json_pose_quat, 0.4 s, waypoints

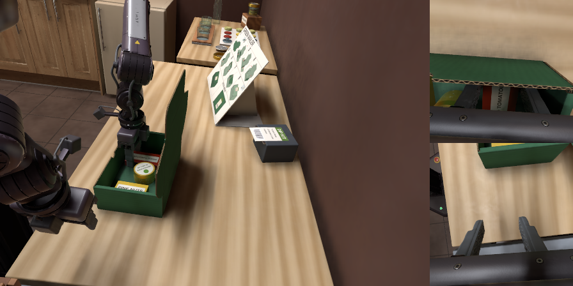R 411 -261 133, -1 36 -93, 100 2 0, 51. L 404 67 22, -1 0 -100, -1 100 0, 54. Base. Camera 664 -585 608, -3 80 -60, 99 11 11
{"right": {"position": [0.411, -0.261, 0.133], "rotation": [0.131, -0.689, -0.701, -0.129], "gripper": 0.051}, "left": {"position": [0.404, 0.067, 0.022], "rotation": [0.005, 0.005, -1.000, -0.002], "gripper": 0.054}, "base": [0.000, 0.000, 0.000]}

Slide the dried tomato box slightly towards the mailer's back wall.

{"right": {"rotation": [0.130, -0.689, -0.701, -0.129]}, "left": {"position": [0.411, 0.067, 0.021], "rotation": [0.001, 0.005, -1.000, -0.001], "gripper": 0.052}}
